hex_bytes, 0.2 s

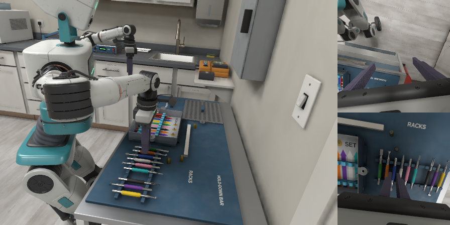R -52 466 681, 0 100 0, -14 0 -99, 15. L -222 373 1357, 0 100 0, -22 0 98, 128. Base. Camera 533, 3 42 91, 100 -7 0

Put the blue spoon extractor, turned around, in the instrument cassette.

80480489C800800800E23800800800800800800000800800800
